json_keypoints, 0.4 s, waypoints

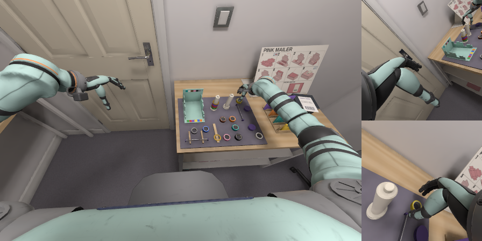R 602 -404 882, 5 11 -99, 96 -28 2, 52, tips 13 6 105, 20 72 106, 5 71 105. L 424 220 1098, 3 -19 -98, -93 36 -10, 81, tips 13 10 103, 18 -89 104, 3 -90 105. Base. Camera 93 -5 1434, 53 -3 -84, -6 -100 0
{"right": {"points": [595.8, -417.0, 1001.2, 567.3, -394.2, 881.3, 636.9, -414.3, 882.8], "thumb": [12.8, 6.5, 104.8], "index": [19.8, 71.7, 105.6], "middle": [5.4, 71.3, 105.5]}, "left": {"points": [420.8, 242.3, 1216.0, 377.6, 237.5, 1093.4, 471.0, 201.5, 1103.1], "thumb": [12.8, 10.3, 103.3], "index": [17.8, -89.0, 104.3], "middle": [3.4, -89.5, 105.2]}, "base": [0.0, 0.0, 0.000]}

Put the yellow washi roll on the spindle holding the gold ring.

{"right": {"points": [614.1, -429.8, 973.1, 580.7, -422.6, 853.3, 646.6, -434.8, 852.9], "thumb": [12.8, 7.9, 103.8], "index": [19.8, 70.5, 104.6], "middle": [5.4, 69.9, 105.8]}, "left": {"points": [420.9, 242.6, 1216.0, 377.7, 237.7, 1093.3, 471.1, 201.6, 1103.1]}, "base": [-0.1, -0.1, 0.000]}
